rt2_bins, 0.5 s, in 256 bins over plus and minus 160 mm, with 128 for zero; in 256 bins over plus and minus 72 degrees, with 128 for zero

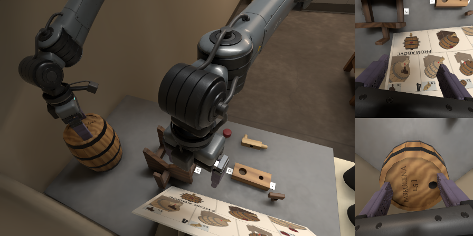R 588 -195 1009, 0 0 -100, 44 90 0, 86. L 555 201 1083, 0 -1 -100, 2 100 -1, 94. Base. Camera 703 295 1455, -50 -41 -76, -55 83 -9

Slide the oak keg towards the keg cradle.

0 66 139 137 128 128 165 0 110 123 108 125 126 114 0 128 128 128
